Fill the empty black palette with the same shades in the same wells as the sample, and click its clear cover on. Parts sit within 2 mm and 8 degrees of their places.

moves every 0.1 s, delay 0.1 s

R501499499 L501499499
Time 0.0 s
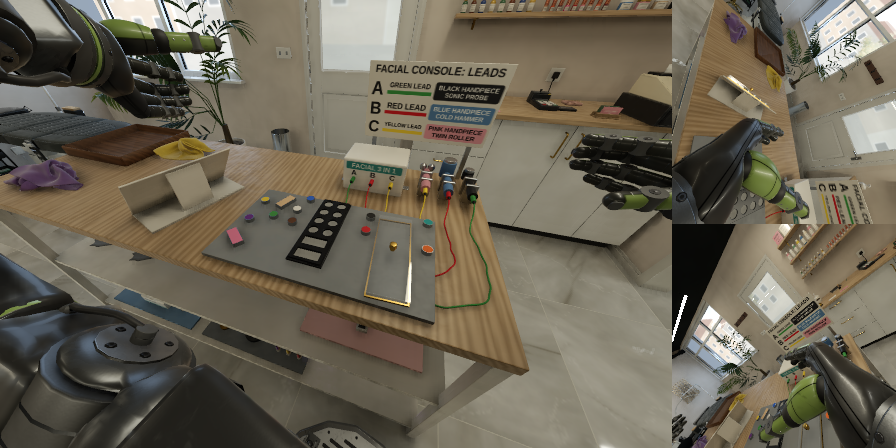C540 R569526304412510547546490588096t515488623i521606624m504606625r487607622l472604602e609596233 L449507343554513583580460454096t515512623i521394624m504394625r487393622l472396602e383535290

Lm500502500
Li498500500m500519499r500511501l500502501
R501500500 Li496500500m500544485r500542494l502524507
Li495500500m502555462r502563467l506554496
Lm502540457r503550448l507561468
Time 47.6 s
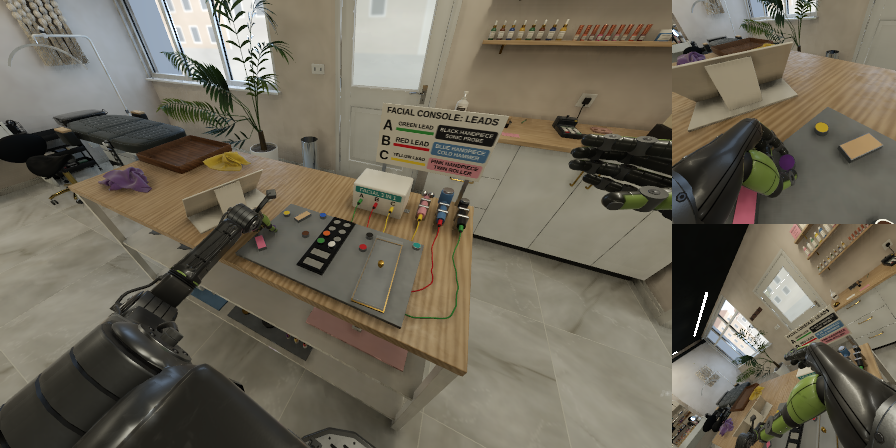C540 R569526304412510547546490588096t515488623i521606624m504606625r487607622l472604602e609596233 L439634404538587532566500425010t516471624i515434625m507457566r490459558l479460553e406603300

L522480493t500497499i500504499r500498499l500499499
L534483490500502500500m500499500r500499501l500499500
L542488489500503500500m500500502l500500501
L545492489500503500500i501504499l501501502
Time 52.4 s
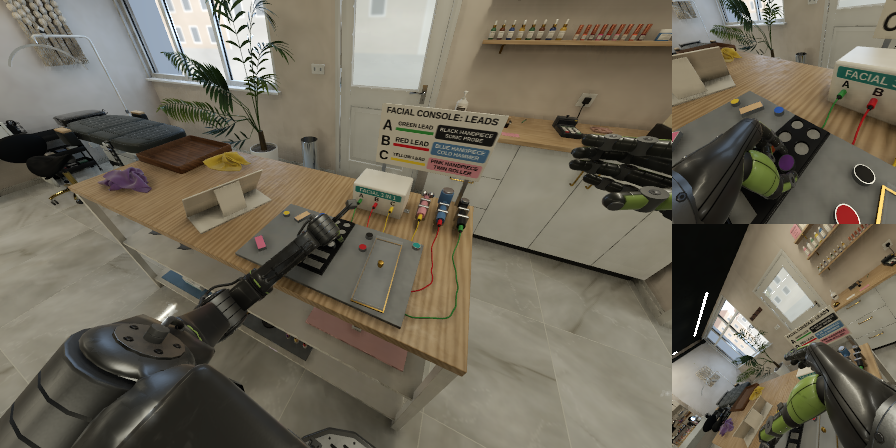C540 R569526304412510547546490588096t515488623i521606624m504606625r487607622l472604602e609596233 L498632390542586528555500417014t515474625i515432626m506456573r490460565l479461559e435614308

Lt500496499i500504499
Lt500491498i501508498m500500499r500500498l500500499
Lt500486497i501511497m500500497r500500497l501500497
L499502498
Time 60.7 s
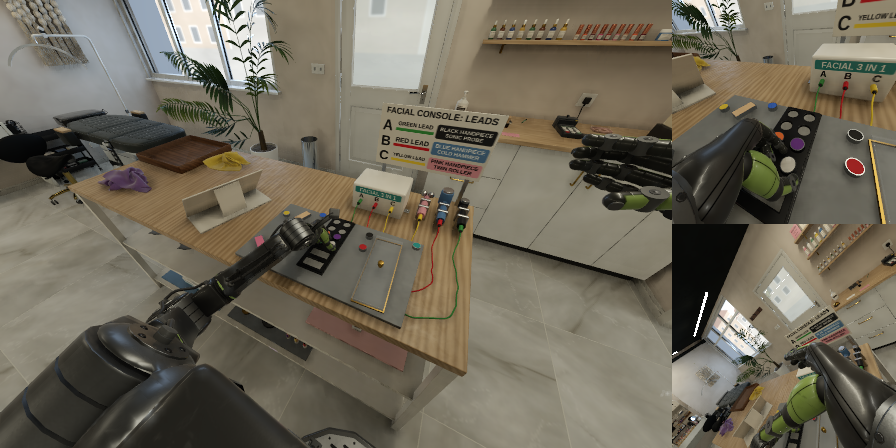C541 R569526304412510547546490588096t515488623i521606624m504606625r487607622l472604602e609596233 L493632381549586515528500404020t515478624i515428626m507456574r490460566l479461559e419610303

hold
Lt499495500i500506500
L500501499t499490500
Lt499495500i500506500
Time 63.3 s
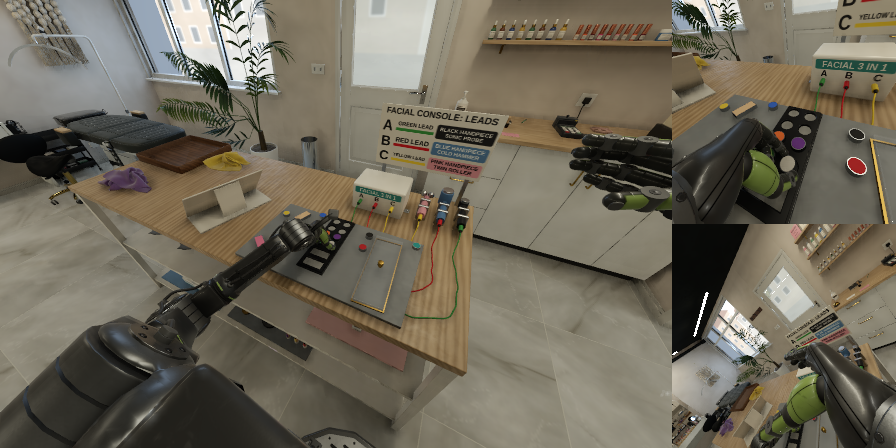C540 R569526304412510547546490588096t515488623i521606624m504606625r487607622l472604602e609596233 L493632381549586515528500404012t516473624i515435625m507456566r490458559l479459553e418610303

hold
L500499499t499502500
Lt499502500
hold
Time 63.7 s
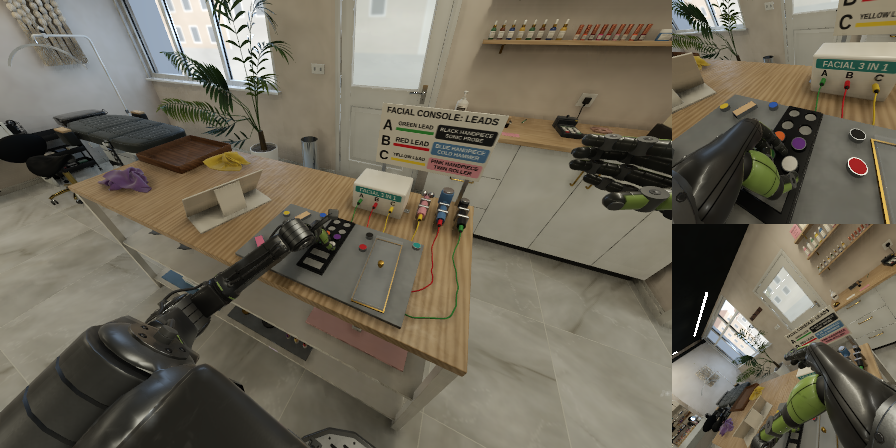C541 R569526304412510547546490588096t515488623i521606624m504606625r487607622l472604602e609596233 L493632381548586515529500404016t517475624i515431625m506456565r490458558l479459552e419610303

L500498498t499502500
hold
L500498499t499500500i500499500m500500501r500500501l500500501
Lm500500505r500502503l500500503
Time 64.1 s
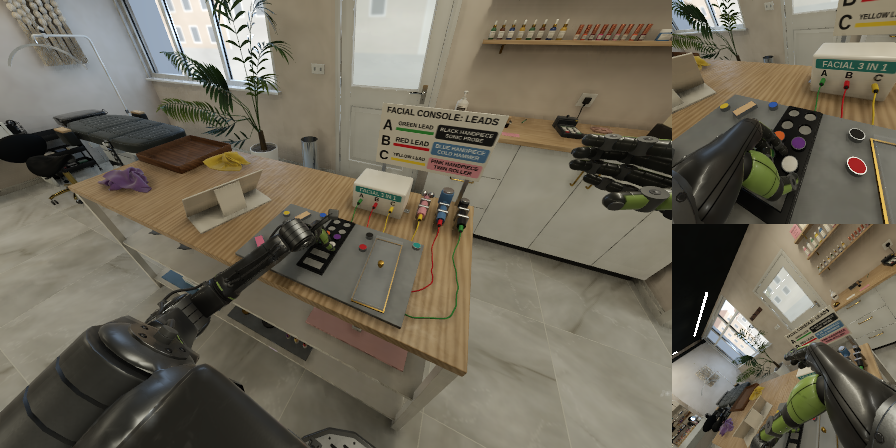C541 R569526304412510547546490588096t515488623i521606624m504606625r487607622l472604602e609596233 L493632381548586515528500404018t516477624i515431625m506456565r490458558l479459552e418610303

Lm500500506r500503504l500501503
L500498499m500500506l500500503
L500492499m500500502r500500502l500500502
L500486501t500504500i500496500m500500502r500500502l500500502
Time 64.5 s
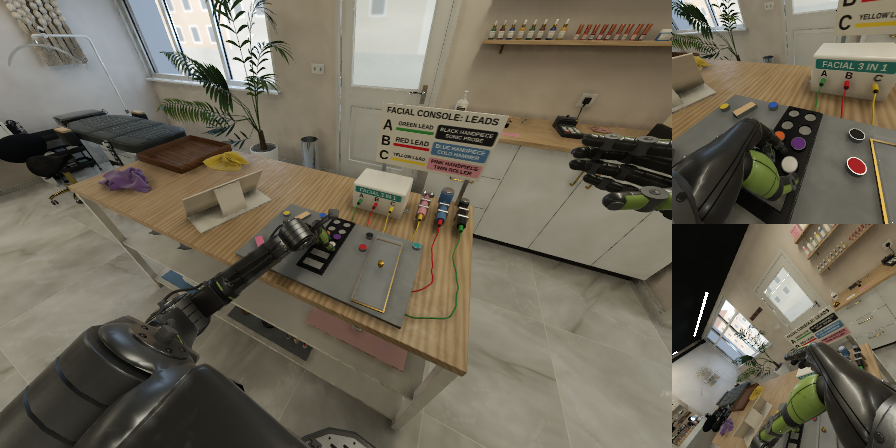C541 R569526304412510547546490588096t515488623i521606624m504606625r487607622l472604602e609596233 L493631381548586515528500404018t515477624i515430625m506457572r490461562l478459556e419610303

L497484511500496500500m500500502r500500502
L494486522500492500500t500504500r500500502l500500501
L493489532500489499500r500499502l501501502
L492493539500487499500m500500501
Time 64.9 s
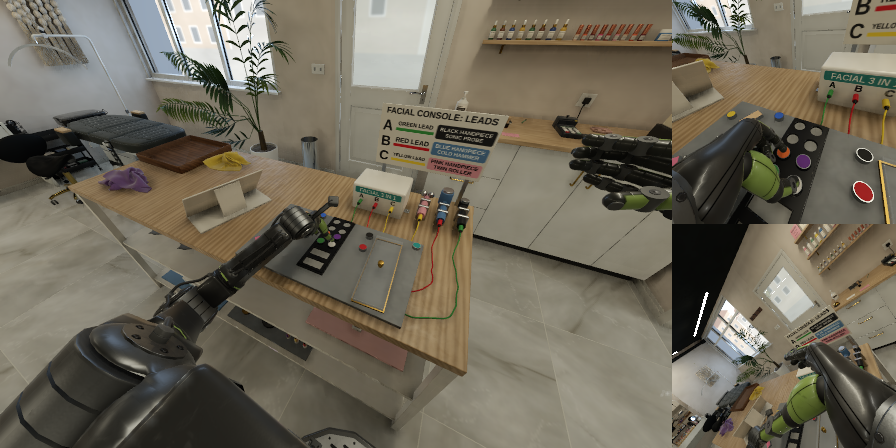C540 R569526304412510547546490588096t515488623i521606624m504606625r487607622l472604602e609596233 L491625388547586519536500407024t515481624i515426625m506457573r490461564l478460558e421609307

L492496541501487499500
L491498541501487499500
L491500541501486500500
L492501539501487500500
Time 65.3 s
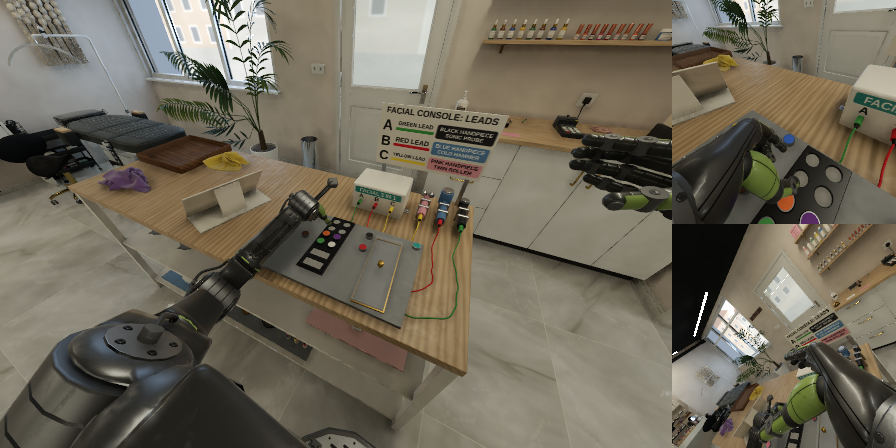C541 R569526304412510547546490588096t515488623i521606624m504606625r487607622l472604602e609596233 L487624407544585528554500416025t515481624i515426625m506457574r490460566l479461559e432607314

L494504531501489500500
L495506521501492500500
L497506510501496500500
L499504503
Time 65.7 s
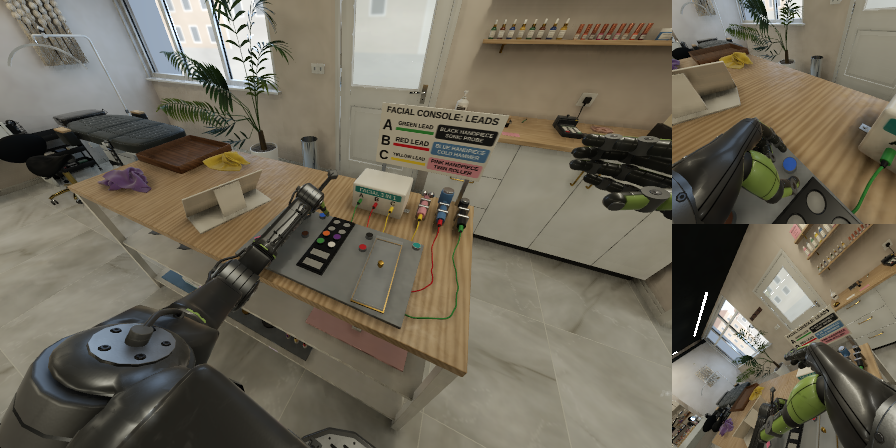C541 R569526303412510547546490588096t515488623i521606624m504606625r487607622l472604602e609596233 L484627420540585534566500424025t515481624i515426625m506457574r490460566l479461559e442603320

L499503500
L500501499
hold
hold
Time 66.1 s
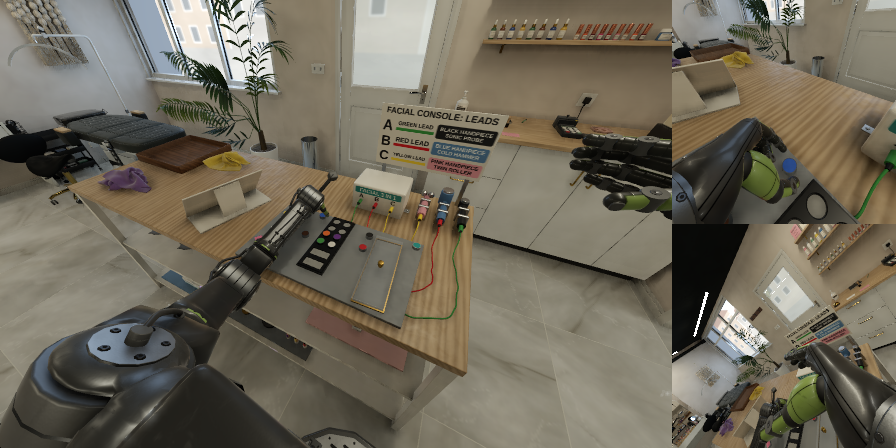C541 R569526303412510547546490588096t515488623i521606624m504606625r487607622l472604602e609596233 L484628421540585535566500425025t515481624i515426625m506457574r490460566l479461559e443603320

hold
L500503501
L499507503
L499509503t500495499i500505499m500500499e501498502
L500509501t500495500i500505500m500499500
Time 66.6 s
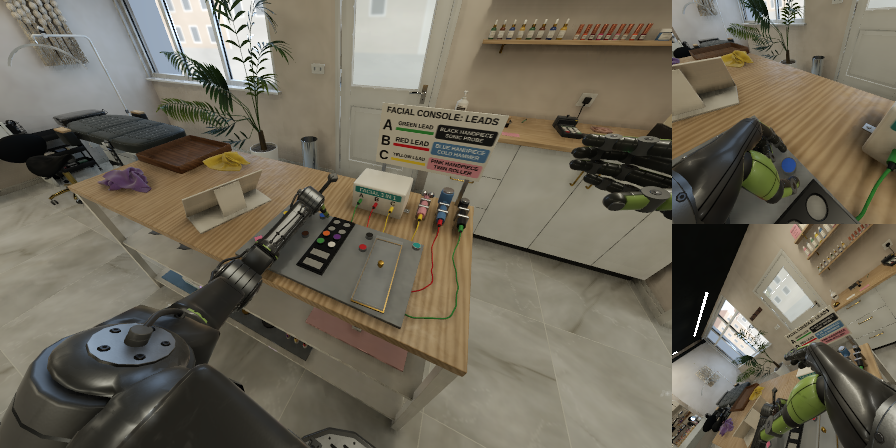C541 R569526303412510547546490588096t515488623i521606624m504606625r487607622l472604602e609596233 L484630422540585535566500425025t515481624i515426625m506457574r490460566l479461559e443603320

L500506500t500489500i500511500m500500501
L500503499t500491501m500500501
Lt500497499i500504499m500500499
Lt501494498i501507498m500500497r500499498l500500498
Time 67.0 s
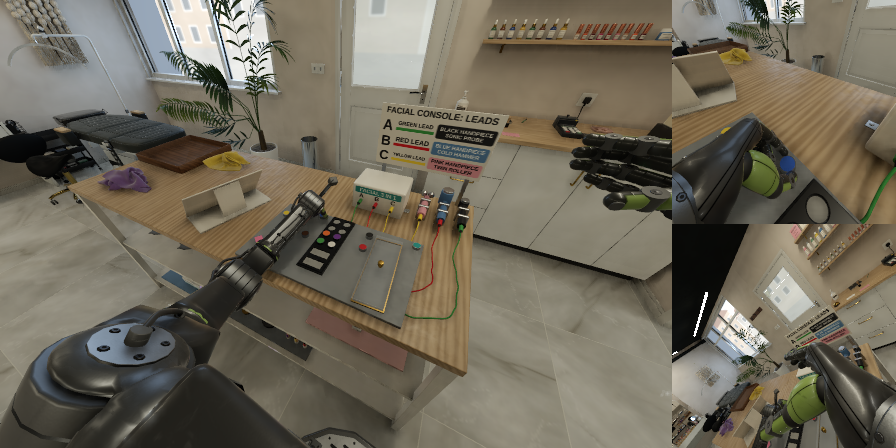C541 R569526303412510547546490588096t515488623i521606624m504606625r487607622l472604602e609596233 L484633422540585535566500425012t515473625i515434626m506457575r490460566l479461559e443603320

L500500499t501490497i502510497m500500497r500500497
L500500499m500500497l501500497
Lt500490498m500500497r500500497
Lm500500497r500500497l501500498
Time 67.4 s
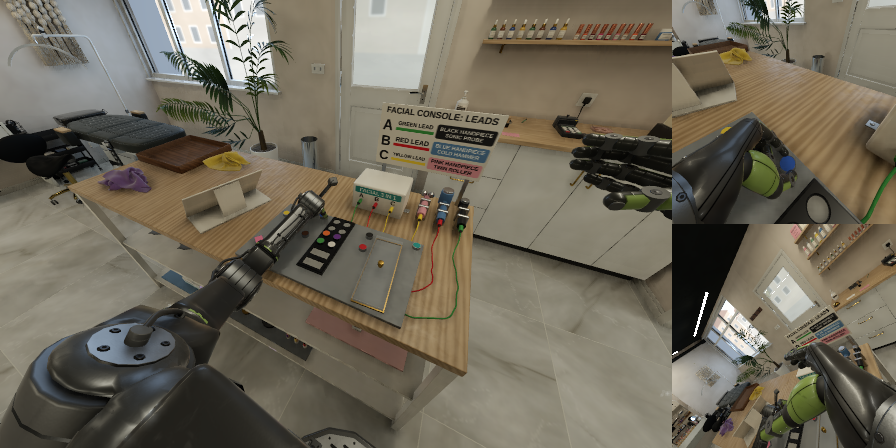C541 R569526303412510547546490588096t515488623i521606624m504606625r487607622l472604602e609596233 L484634422540585535566500425011t516472624i516435625m507456570r491460562l479461556e443603320

L500498499i500510498m500500497l500500498
L500492499m500500497r499500497l500500498
L501484497
L505480489i502510497m500500497r500499497l500499498
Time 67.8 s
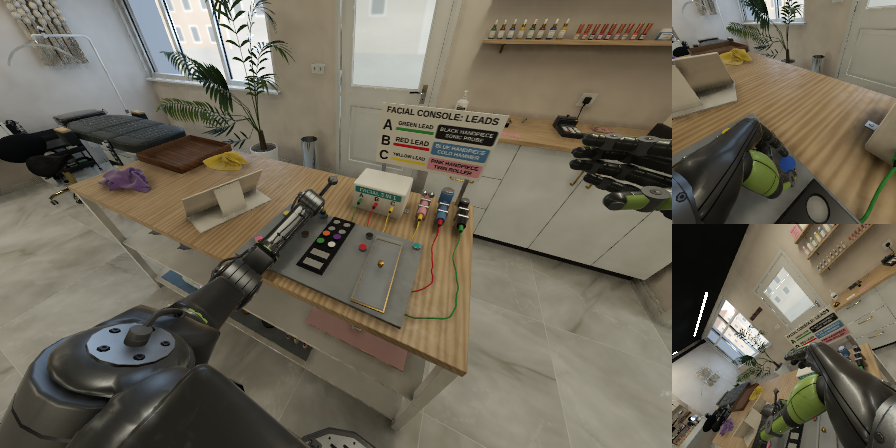C541 R569526303412510547546490588096t515488623i521606624m504606625r487607622l472604602e609596233 L484631422540585535566500425011t515472624i515435625m507456567r490460559l479460554e443603320

L510482478
L514489468500499500500
L517494464t501489497m500499498r499499499l500499499
L516500469
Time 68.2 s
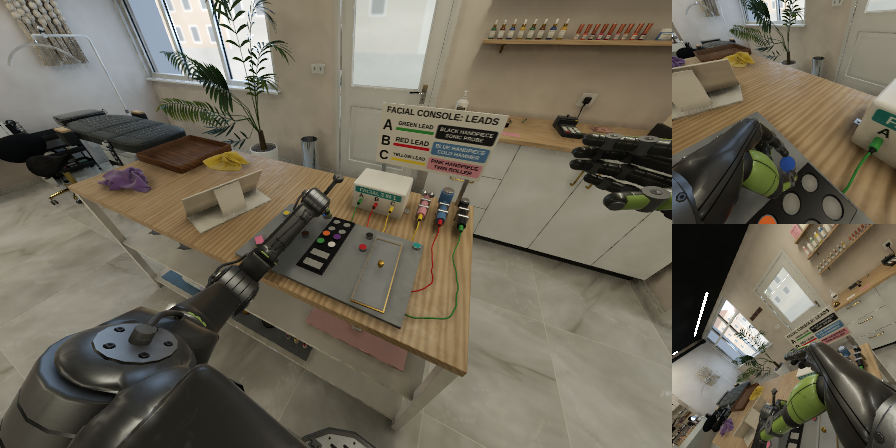C541 R569526303412510547546490588096t515488623i521606624m504606625r487607622l472604602e609596233 L489626412539585535566500425011t515472624i516436625m507456564r490459557l479459552e441606318

L512504477
L506506487r500499499l500499499
L502505496e498501499
L500503499
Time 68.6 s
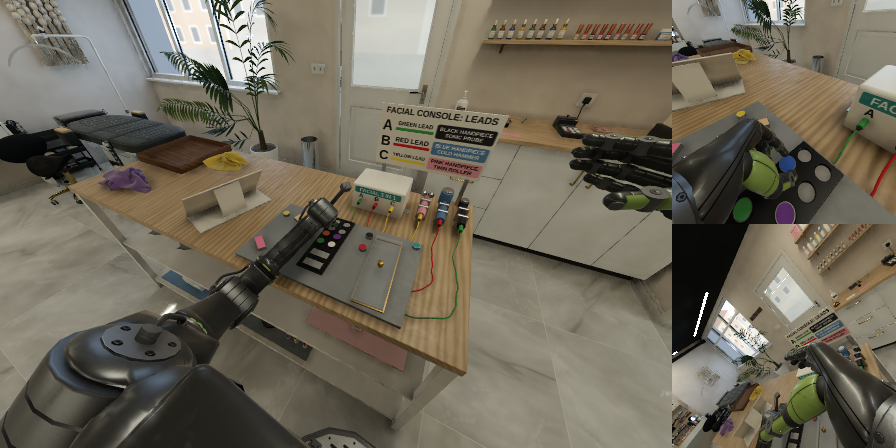C541 R569526304412510547546490588096t515488623i521606624m504606625r487607622l472604602e609596233 L493628404539585535566500425011t515472624i516435625m507455563r490458556l478458551e441610314

L499500499
hold
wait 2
L499501500
L499503500
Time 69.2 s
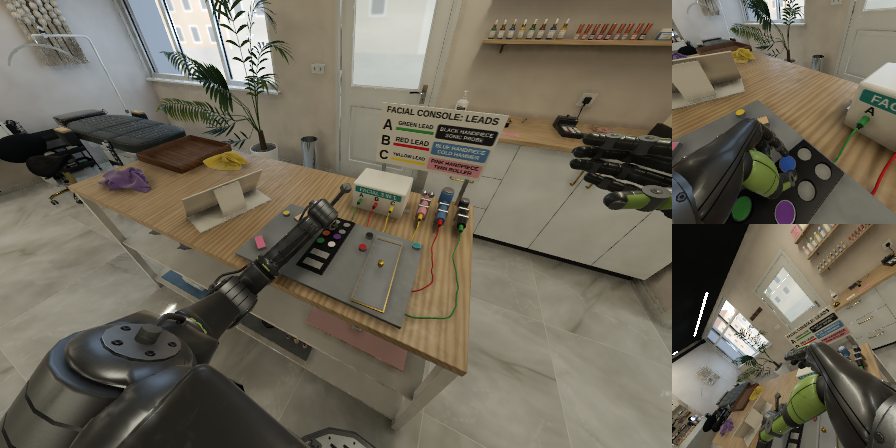C541 R569526304412510547546490588096t515488623i521606624m504606625r487607622l472604602e609596233 L493629404539585535566500425011t515472624i516435625m507455563r490458556l478458551e440610314

L499504499
L500503499
L500501499
L500500499
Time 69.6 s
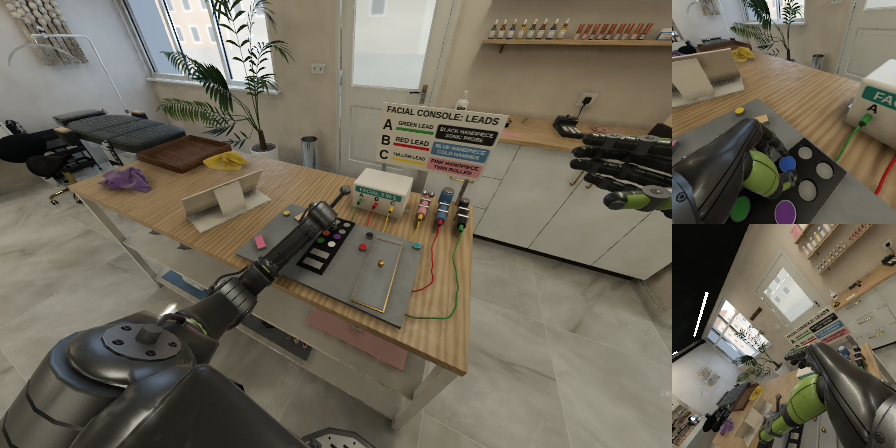C541 R569526304412510547546490588096t515488623i521606624m504606625r487607622l472604602e609596233 L493631404539585535566500425011t515472624i516435625m507455563r490458556l478458551e441610313

L500501499
L500501499t501492498i501507498r500499500
L500501499t500497499i500502499r500499500
Lt500501500i500499500r500501500
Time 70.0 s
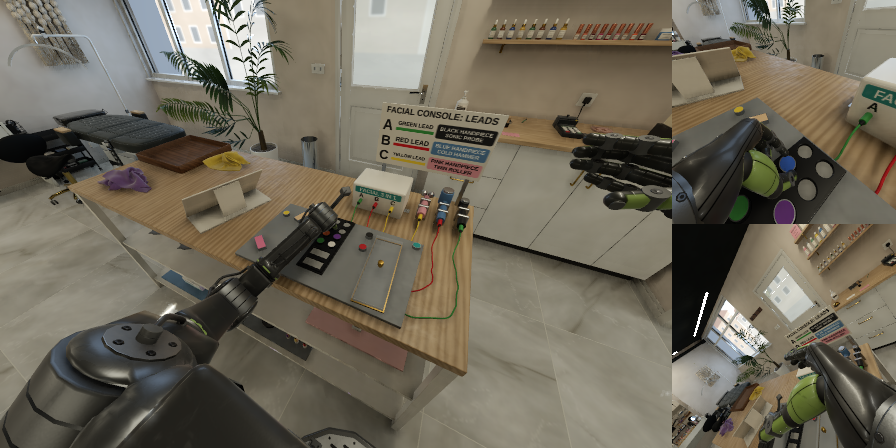C541 R569526304412510547546490588096t515488623i521606624m504606625r487607622l472604602e609596233 L493631404539585535566500425012t515472624i516435625m507455563r490458556l478458551e441611313

Lt500503500i500497500r500501500
L499498499t500503500
Lt500503500
Li500499500m500500502r500500501l500501501
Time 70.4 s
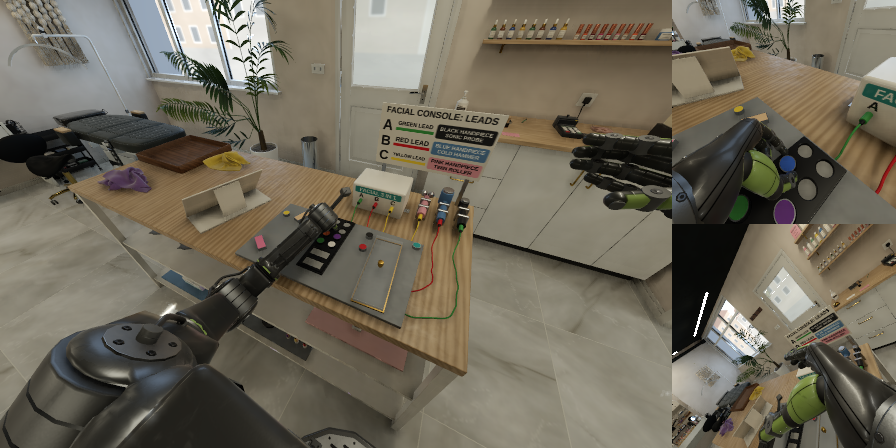C541 R569526304412510547546490588096t515488623i521606624m504606625r487607622l472604602e609596233 L493632404539585535566500425015t515474624i516432625m507455563r490458556l478458551e441611313

Li500499500m500501506r500502503
Lr500501506l500501504
L500497499i500499500m500500506r500501504l501502506
L500492499m500500506r500500503
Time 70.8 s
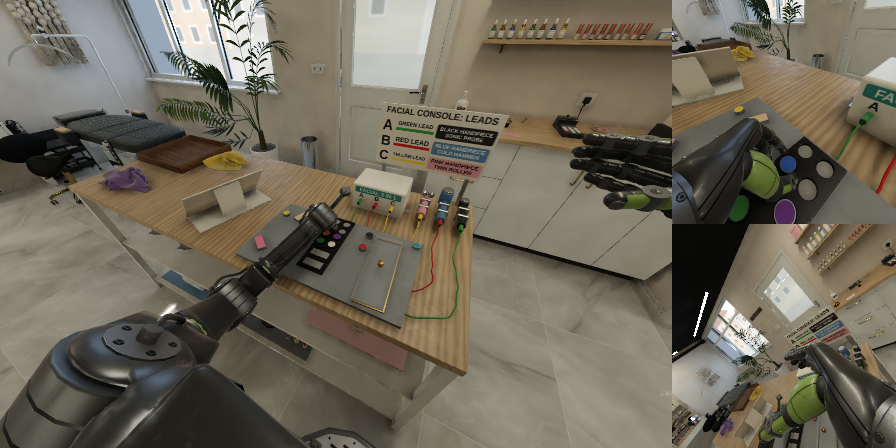C541 R569526304412510547546490588096t515488623i521606624m504606625r487607622l472604602e609596233 L493631404539585535566500425017t515476624i516431625m507456568r490460559l478459553e441611313

L498487500t500505500i500495500r500500502l500500503
L488484504r500500502l500500502
L477484509r500500502
L468488513r500500502
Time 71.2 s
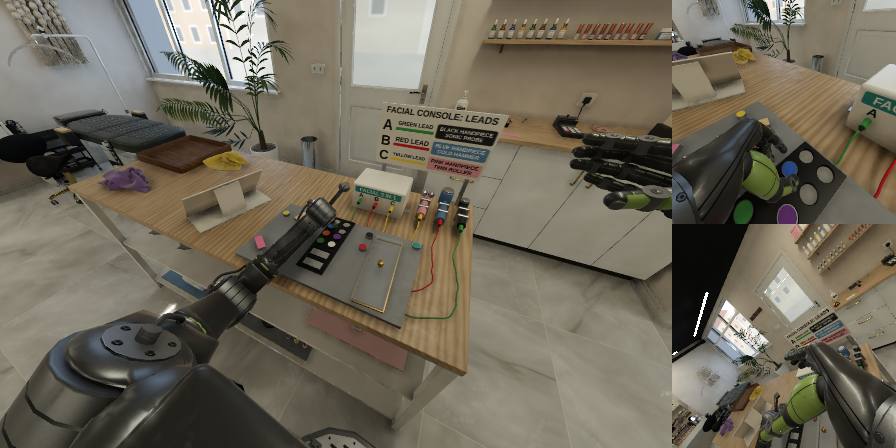C541 R569526303412510547546490588096t515488623i521606624m504606625r487607622l472604602e609596233 L489626406539585535566500425023t515480624i516426625m507456574r490460563l478460558e438608314

L462492516r500500502e479489503
L460496517r500500502l501501501e478489502
L459497517e480490501
L460498517e482490501
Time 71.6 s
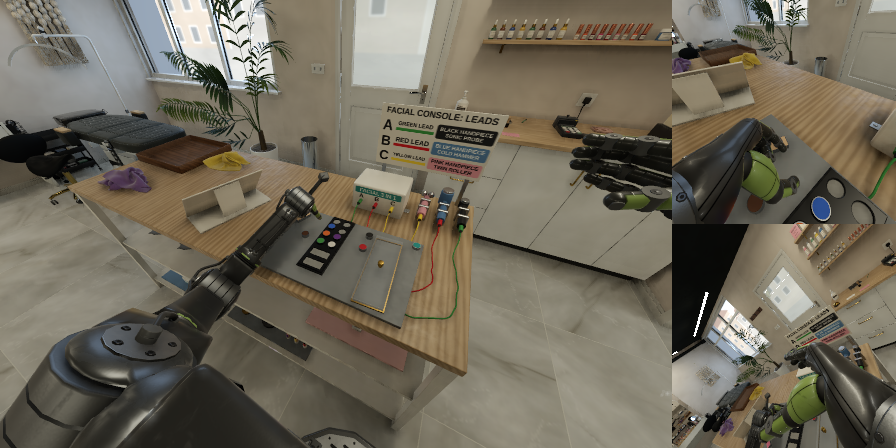C541 R569526303412510547546490588096t515488623i521606624m504606625r487607622l472604602e609596233 L475624412539585535566500425024t515481624i516426625m507456574r490460565l479461559e431605315

L460499517
L460501517
L462503515
L470504512
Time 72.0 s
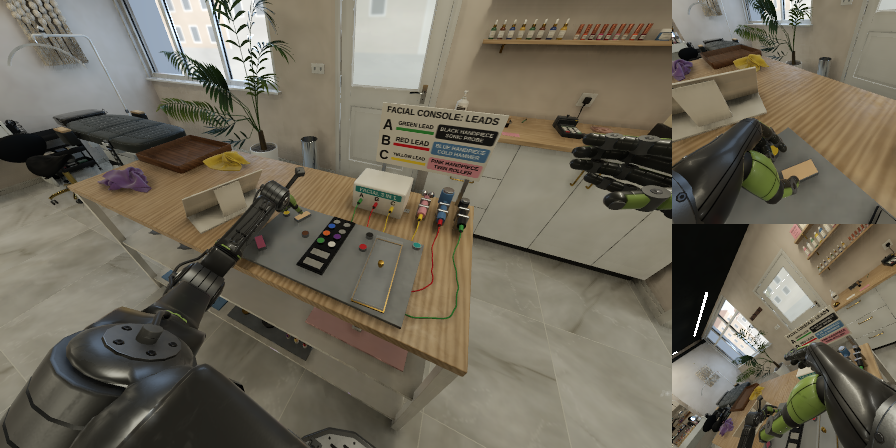C541 R569526304412510547546490588096t515488623i521606624m504606625r487607622l472604602e609596233 L457624420540585535566500425025t515481624i516426625m507456574r490460566l479461560e424600316

L479505508
L489505504
L497505500
hold
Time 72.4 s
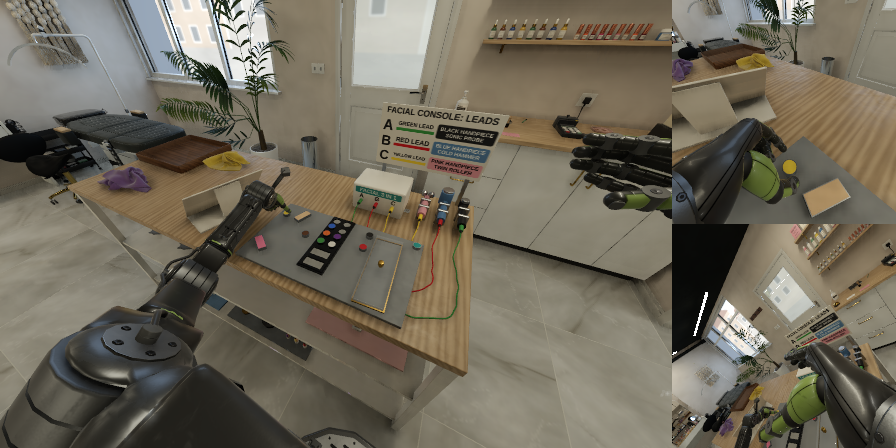C541 R569526304412510547546490588096t515488623i521606624m504606625r487607622l472604602e609596233 L447627424540585535566500425025t515481624i516426625m507456574r490460566l479461560e422599316

L501500499
L500499499
hold
hold
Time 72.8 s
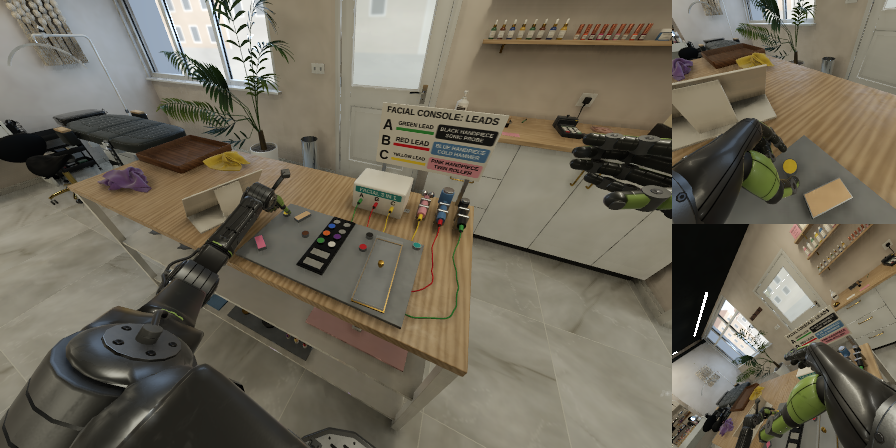C541 R569526304412510547546490588096t515488623i521606624m504606625r487607622l472604602e609596233 L447628425540585535566500425025t515481624i516426625m507456574r490460566l479461560e422599316

hold
L501502501
L501507503
L501509502t500496500i500504500r500500499l500500499
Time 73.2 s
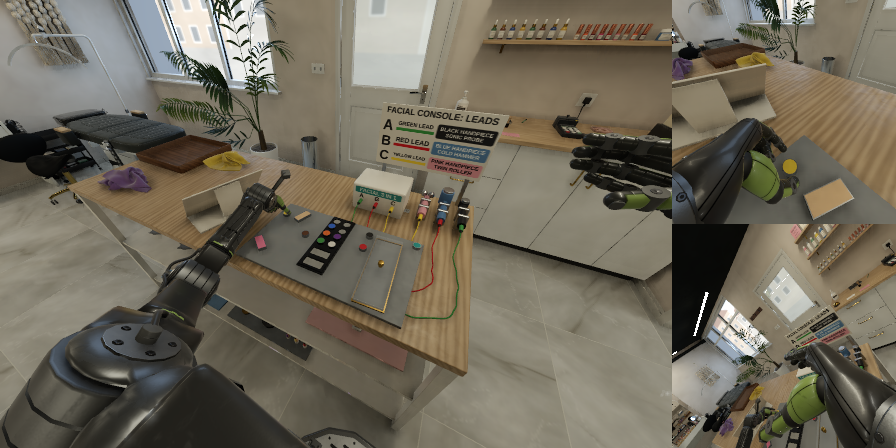C541 R569526304412510547546490588096t515488623i521606624m504606625r487607622l472604602e609596233 L447630426539585535566500425025t515481624i516426625m507456574r490460566l479461560e423599316

L501508500r499500500l500499500
L500506499t500489500i500511500
L500503498t500493500i500507500
Lt500497500i500504499l500500499
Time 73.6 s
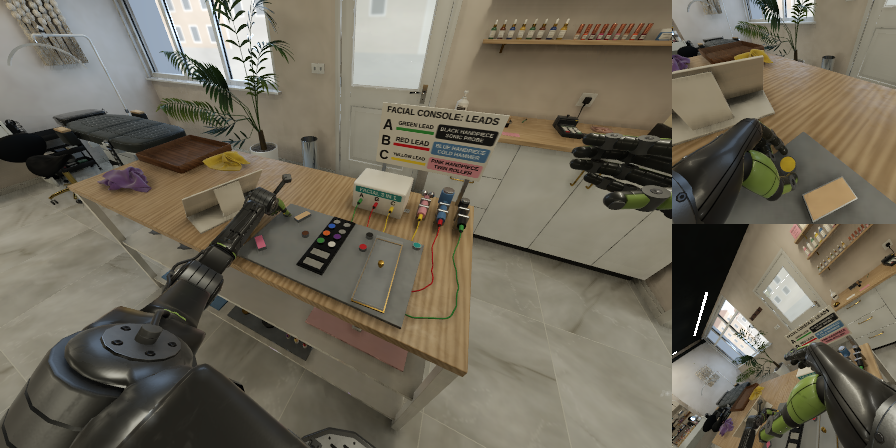C541 R569526304412510547546490588096t515488623i521606624m504606625r487607622l472604602e609596233 L447633426540585535566500425013t515473624i515434626m507456574r489460566l479460560e424600316

Lt500494499i501507498m500500497r501500497l500500497
L501500499t500491498i501510497
Lm500500497r500500497l501500497
Lt500490498i501510498m500500497r500500497l501499498
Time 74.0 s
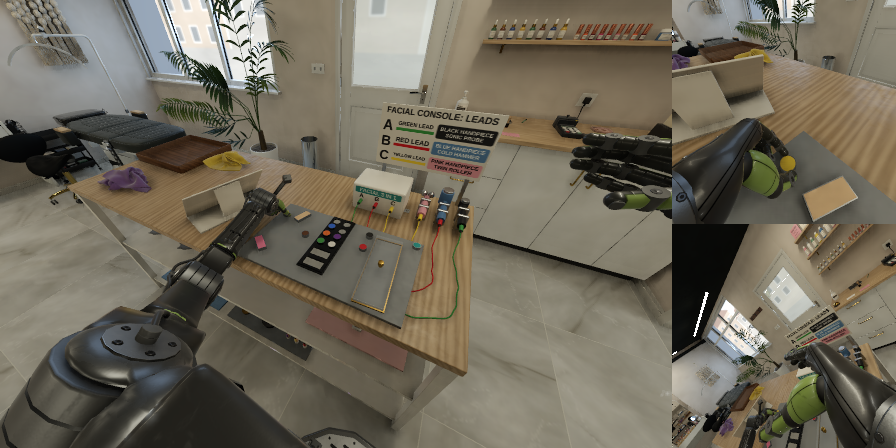C541 R569526304412510547546490588096t515488623i521606624m504606625r487607622l472604602e609596233 L447633426540585535567500425011t515472624i515435625m507456571r490460563l479460557e424600316

Lm500500497r500500497l501499498
L500498499m500500497r500500497l500500498
L500491499m500500497r500500497l500500498
L502484498
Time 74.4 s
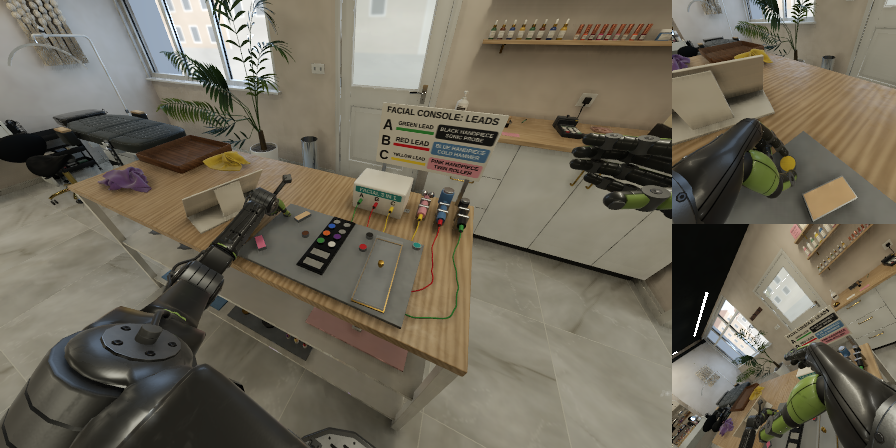C541 R569526304412510547546490588096t515488623i521606624m504606625r487607622l472604602e609596233 L447633426539585535566500425011t515472624i515435625m507456568r490460560l479460554e424600316

L510480494501501500500t501490497m500500497r500499498l500499498
L521481488500502500500
L531485483500502500500e502503499
L538490481500503500500m500499498r500499499l500499499
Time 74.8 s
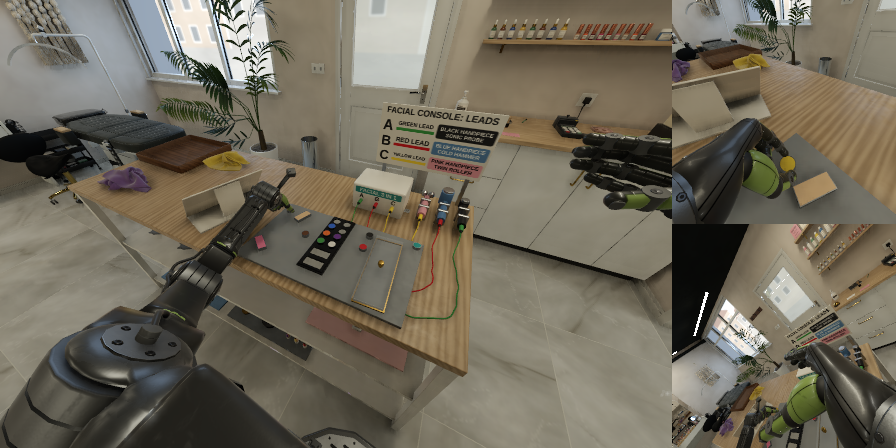C541 R569526303412510547546490588096t515488623i521606624m504606625r487607622l472604602e609596233 L454625423540585535565500424011t515472624i515435625m507456564r490459558l478459552e424600316

L540493480500503500500
L541494480500503499500
L541496479500503500500t502490498r499499499
L541497479500503500500
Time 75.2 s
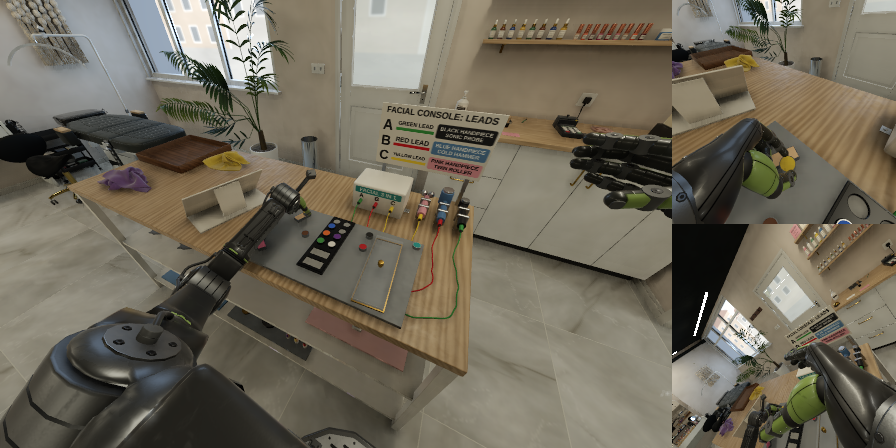C541 R569526304412510547546490588096t515488623i521606624m504606625r487607622l472604602e609596233 L472623414542585533562500421012t515472624i515435625m507455563r490458557l478458551e427603315

L541498479500503500500
L541500480500503500500e518506500
L541502480500503500500e519506500
L539503480500503500500e520507498
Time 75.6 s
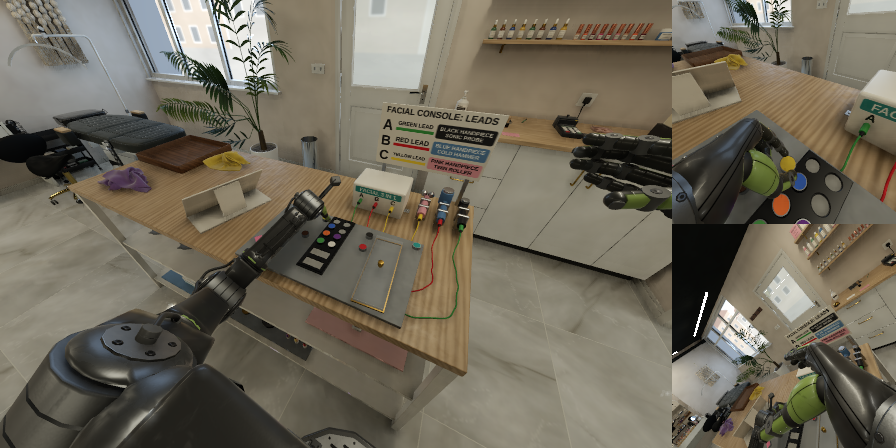C541 R569526304412510547546490588096t515488623i521606624m504606625r487607622l472604602e609596233 L490624405543585531558500419012t515472624i515435625m507455563r490458556l478458551e435607315

L531505484e517507497
L521506489500502499500
L510507493
L502506497
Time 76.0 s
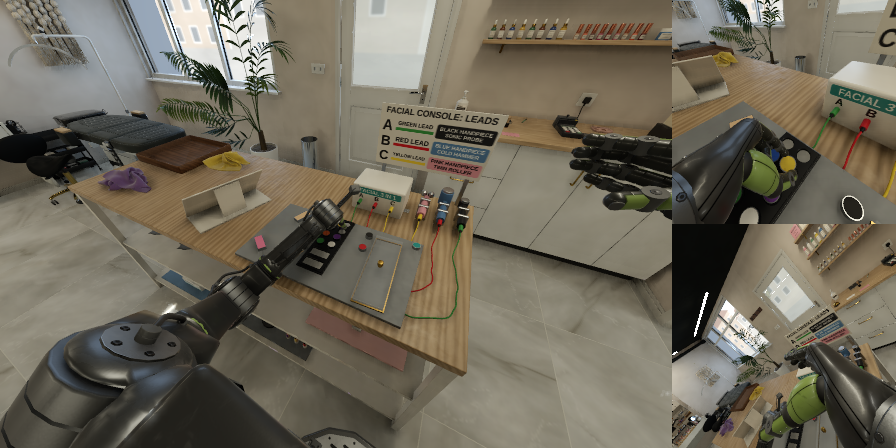C541 R569526303412510547546490588096t515488623i521606624m504606625r487607622l472604602e609596233 L502627399544585530556500417012t515472624i515435625m507455563r490458556l478458551e441610314

L500503499
L500501500
hold
hold
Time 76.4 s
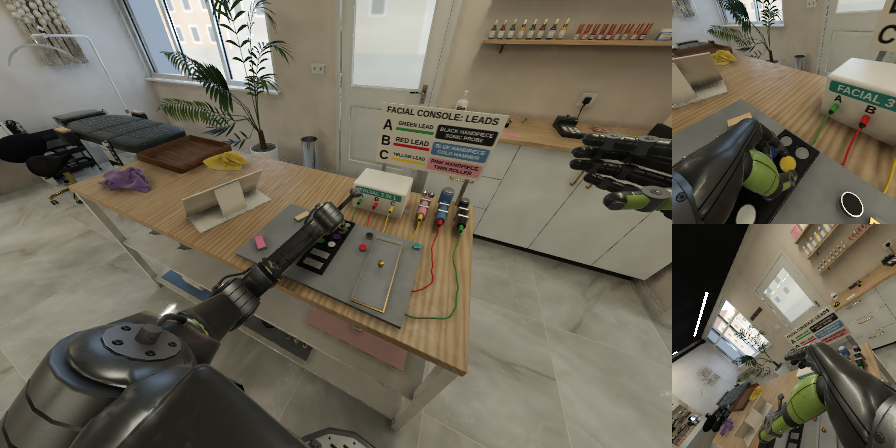C541 R569526304412510547546490588096t515488623i521606624m504606625r487607622l472604602e609596233 L502628399544585529556500417012t515472624i515435625m507455563r490458556l478458551e442611313

hold
L499501499
L499503499
L500504499
L500503500
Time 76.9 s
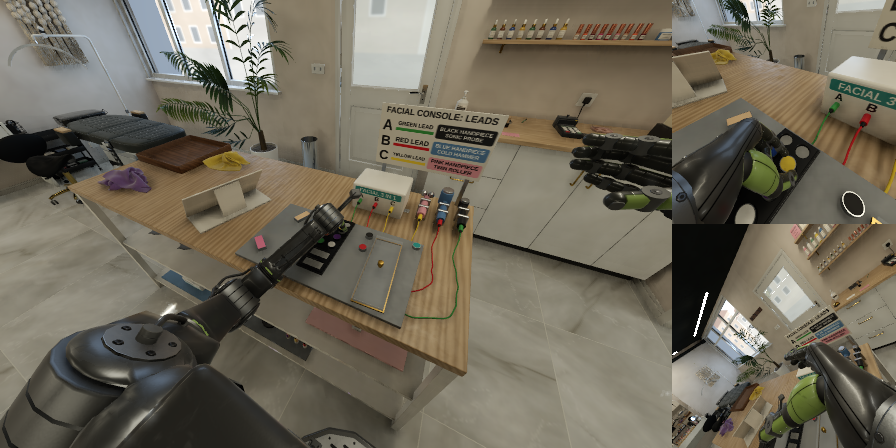C541 R569526303412510547546490588096t515488623i521606624m504606625r487607622l472604602e609596233 L502630399544585529556500417012t515472624i515435625m507455563r490458556l478458551e442611313

L500502500
L500501499
L500501498
L499501499t501492498i501507498
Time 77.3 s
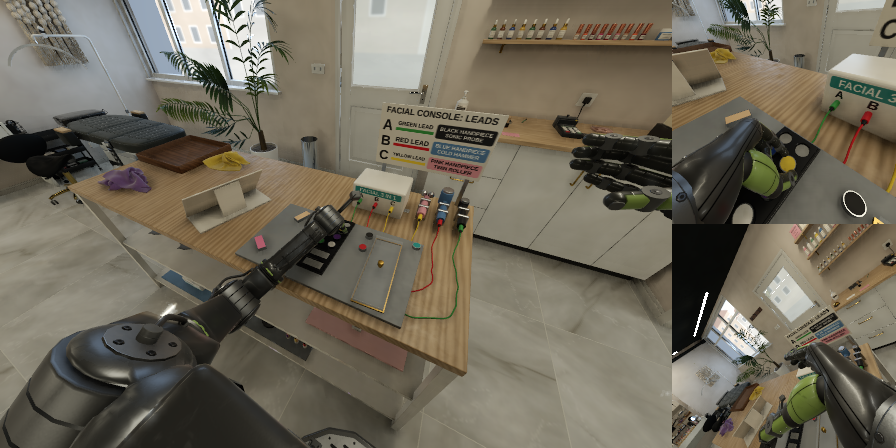C541 R569526304412510547546490588096t515488623i521606624m504606625r487607622l472604602e609596233 L502631400544585529556500417012t515472624i515435625m507455563r490458556l478458551e442611312

L500501499t500497499i500503499
L500501499t500501500i500499500
Lt500503500i500497500
L500499499t500504500i500497500
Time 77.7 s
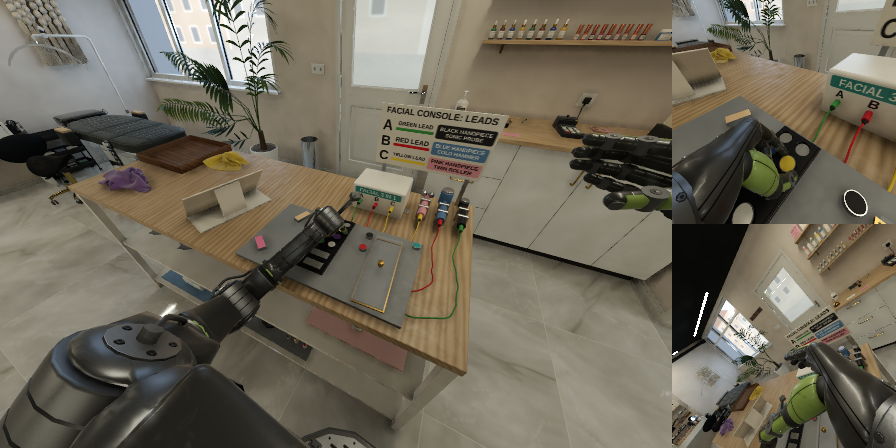C540 R569526304412510547546490588096t515488623i521606624m504606625r487607622l472604602e609596233 L502632400544585530556500417013t515473624i515434625m507455563r490458556l478458551e442612312

Lt500503500
hold
Li500499500m500501503r500501502l500501501
Lm500501507r501503503l501503503
Lm500502507r500501506l500501503
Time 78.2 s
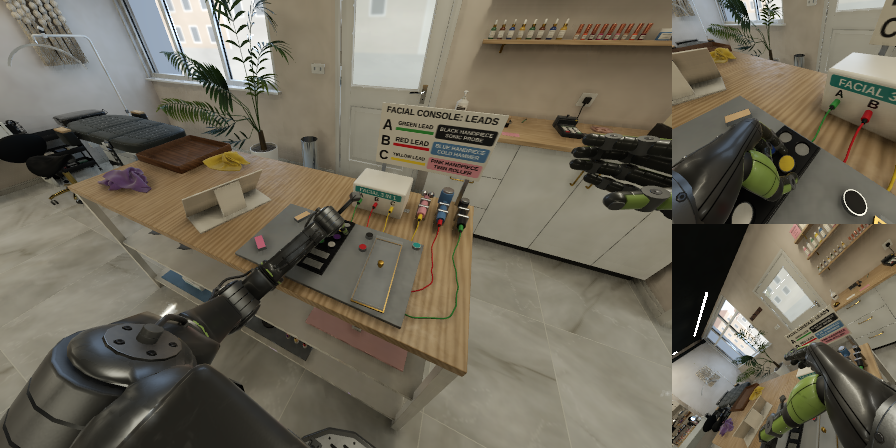C541 R569526304412510547546490588096t515488623i521606624m504606625r487607622l472604602e609596233 L503632399544585529556500417018t515476624i515431625m507455563r490458557l478458551e442612312

Lm499500506r500500504l501501505
L499499500m499500505r500501503l500501504
Lm500500502r500500502l501501504
Lm500500502r500499503l500500502
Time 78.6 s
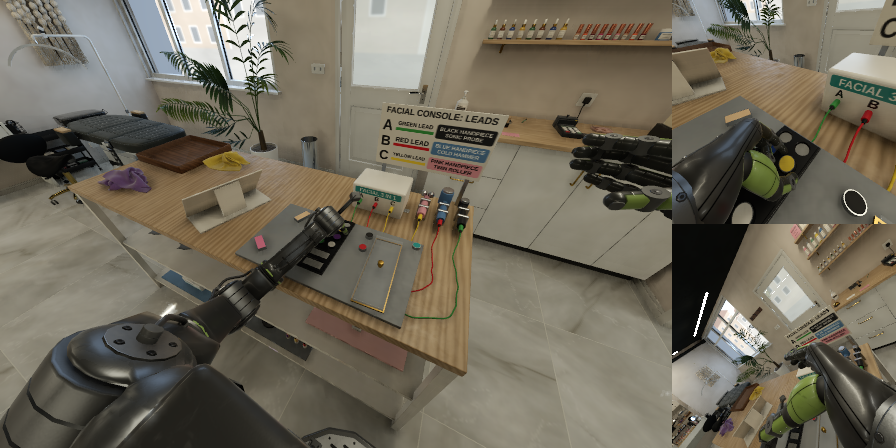C541 R569526303412510547546490588096t515488623i521606624m504606625r487607622l472604602e609596233 L502632400544585529556500417017t515476624i515430625m506457572r490460562l479461557e442612312

Lr500500502l500500502
Lr500500502l500500501
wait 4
L499499499
hold
Li500504500m500500501
L499498498
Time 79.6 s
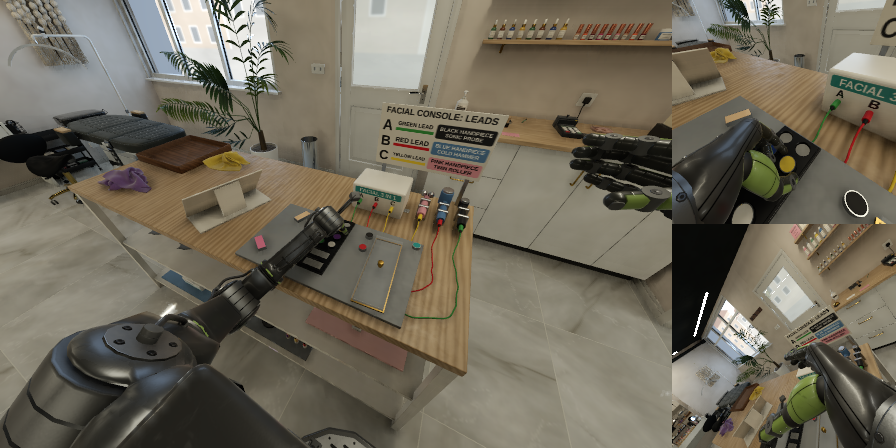C541 R569526304412510547546490588096t515488623i521606624m504606625r487607622l472604602e609596233 L502632400544585529556500417018t515476624i515430625m506457573r490460566l478461560e442612312

L498498498i500505500
Li500505500
Li500501500
L500498499t500495500i500504499m500500499r500500499l501500499
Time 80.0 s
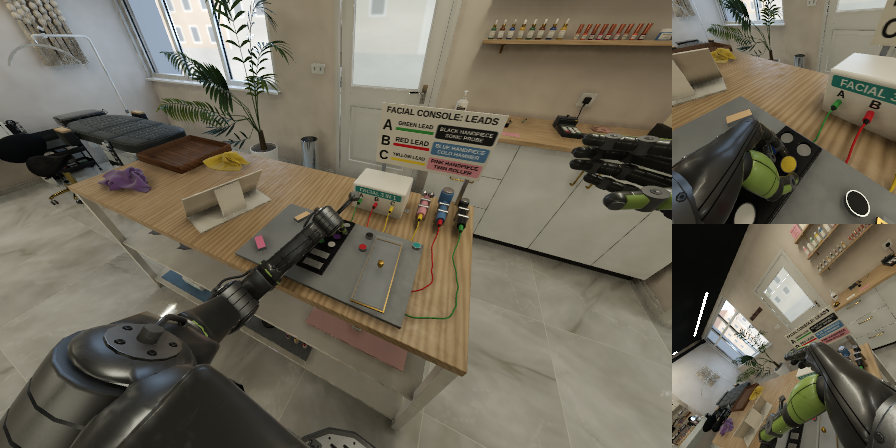C541 R569526304412510547546490588096t515488623i521606624m504606625r487607622l472604602e609596233 L502632399544585529556500417015t515476624i515435625m506457574r490460566l478461560e442612312

Lt500491499i501507498m500500497r500500497l501500497
L500498498
L499498498t501491498i501508498m500500497r500500497l501500497
Li501508498m500500497r500500497l501500498
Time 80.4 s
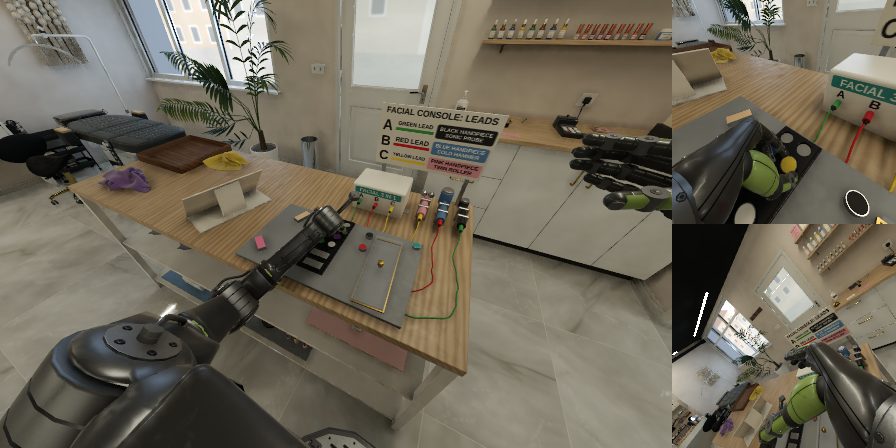C541 R569526304412510547546490588096t515488623i521606624m504606625r487607622l472604602e609596233 L502631399544585530556500417009t515472624i516438625m506457572r490460563l479461557e441612312

L499501498t500495499m500500497l500500498
Lm500500497r500500497l500500498
L500501498t499498499i500503499m500500499r500500499l500500499
Lt499500500i500501500m500500501r500500501l500500501
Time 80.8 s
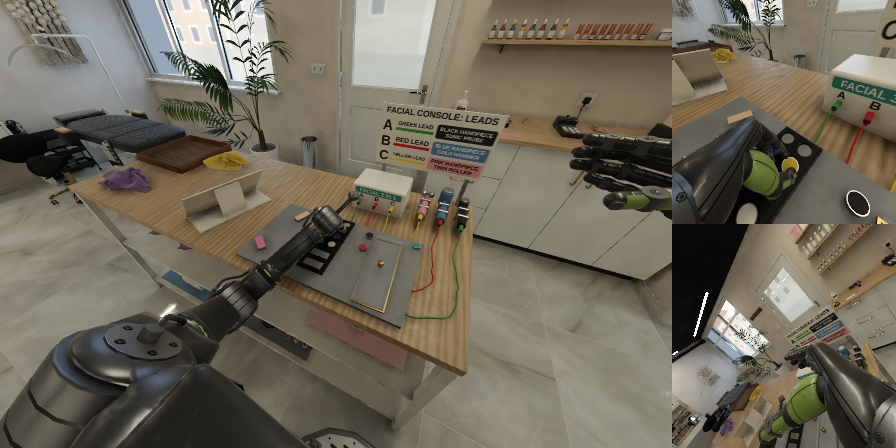C541 R569526304412510547546490588096t515488623i521606624m504606625r487607622l472604602e609596233 L501631399544584530556500417005t516469623i516439624m507457568r490460560l479461554e441612312

Lt500502500i500498500m500500502
Lt500505500i500496500
L500501499
Ll501500500
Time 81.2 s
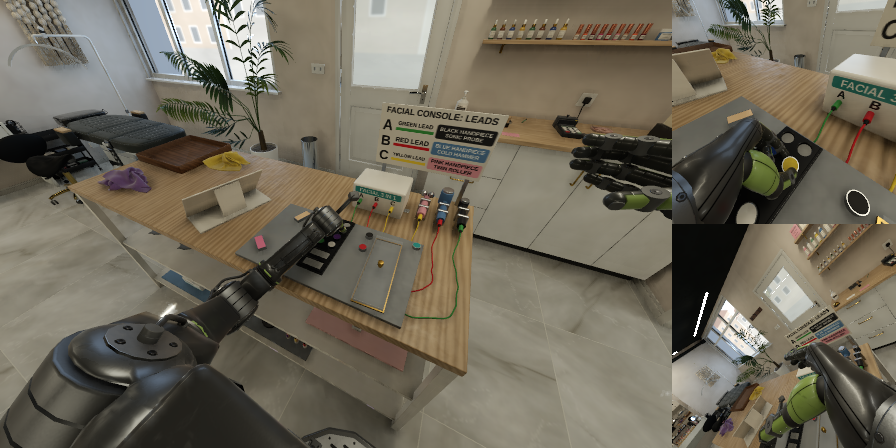C541 R569526304412510547546490588096t515488623i521606624m504606625r487607622l472604602e609596233 L501631399544585529556500417009t517471623i516436625m507457570r490460561l479461555e441612312

hold
Lt499501500
hold
L500498499t499501501
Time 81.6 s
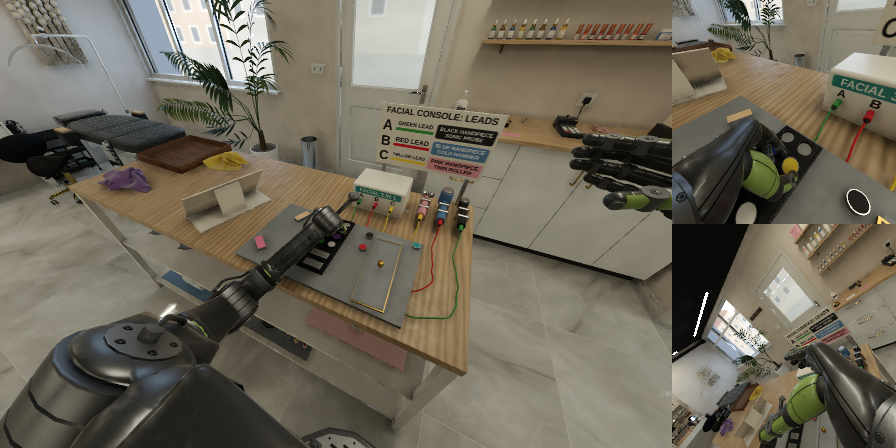C541 R569526304412510547546490588096t515488623i521606624m504606625r487607622l472604602e609596233 L502632399544585529556500417012t516473623i516435625m507457570r490460561l479461555e441612312

L500497499
hold
hold
Li500498500m500500502r500500502l500500501
